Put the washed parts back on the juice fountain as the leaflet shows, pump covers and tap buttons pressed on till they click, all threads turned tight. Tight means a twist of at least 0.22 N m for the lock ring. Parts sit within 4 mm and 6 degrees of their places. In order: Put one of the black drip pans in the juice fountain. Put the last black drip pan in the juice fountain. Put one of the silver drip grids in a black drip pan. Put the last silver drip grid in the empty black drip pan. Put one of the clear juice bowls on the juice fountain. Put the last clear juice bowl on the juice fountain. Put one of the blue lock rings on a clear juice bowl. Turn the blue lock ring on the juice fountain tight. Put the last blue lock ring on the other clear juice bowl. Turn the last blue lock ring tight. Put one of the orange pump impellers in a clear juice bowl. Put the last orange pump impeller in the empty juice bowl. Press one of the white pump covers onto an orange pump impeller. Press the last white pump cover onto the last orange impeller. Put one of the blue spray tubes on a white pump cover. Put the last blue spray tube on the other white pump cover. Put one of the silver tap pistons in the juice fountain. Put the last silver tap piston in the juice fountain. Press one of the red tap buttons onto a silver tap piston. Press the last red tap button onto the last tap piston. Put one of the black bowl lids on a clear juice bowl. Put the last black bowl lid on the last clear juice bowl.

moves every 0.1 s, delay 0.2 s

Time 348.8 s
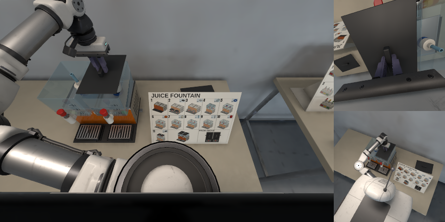C558 R432595358501600499400501499015e414550271 E500558

R500506499498500502500
R500505500
R501504501
R503503503501500499500
R504502504
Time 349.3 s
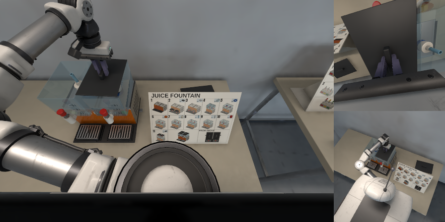C558 R432598356494600495400494499015e415548272 E500558

R503503503502500498500
R501505501502500496500
R501506500502501496500
R500507499502501496500
R501505499
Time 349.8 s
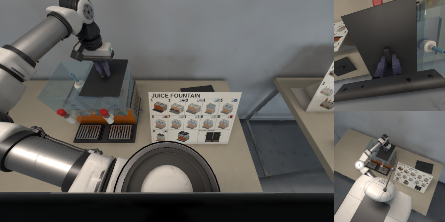C558 R433600358497600497400497499015e415550272 E500558

R500503498
R500502499500500500500
hold
hold
R500501499
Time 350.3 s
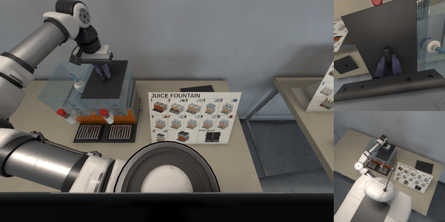C558 R433602357500600500400500499015e413553270 E500558

R500500500500500500515
hold
hold
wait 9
R500486499
R502472500500500500504
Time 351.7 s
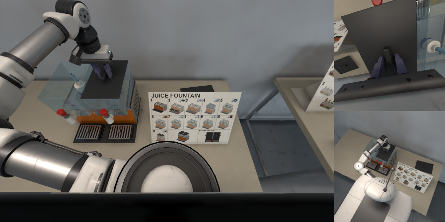C558 R433602357500600500400500499030e413553270 E500558

R513467504500503500500
R527471508500508500500
R540483513500512500500
R548495515500514500500
R552502516500515500500
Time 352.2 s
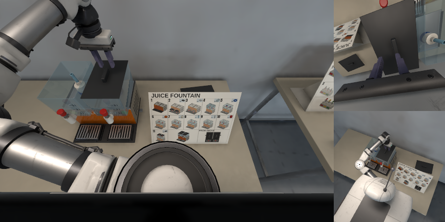C558 R441588360500600500400500507034e416547273 E500558

R552506516500515500500
R551511515500515500500
R549516515500516500500
R547522515500516500500
R545527514500515500500
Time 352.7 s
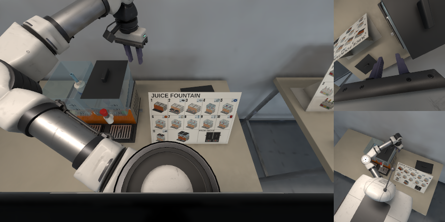C558 R469591368500600499406500535034e423546290 E500558

R543531513500515499500
R541533513500515499500
R541534513500515500500
R541533513501515500500
R541533513501515499500
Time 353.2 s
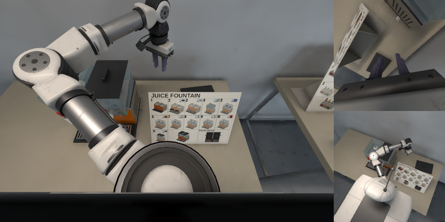C558 R493607376500600499421501561034e433553307 E500558

R541533512500515499500
R541533512500514500500
R541533513501514500500
R541533513501515500500
R541533512500515500500
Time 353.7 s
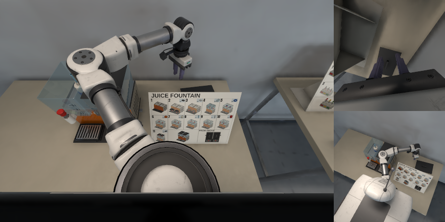C558 R516626383500600499441501580034e447562323 E500558

R541533512500515500500
R541533513501515499500
R541533513501515499500
R540534512500514500500
R536536511500513500500
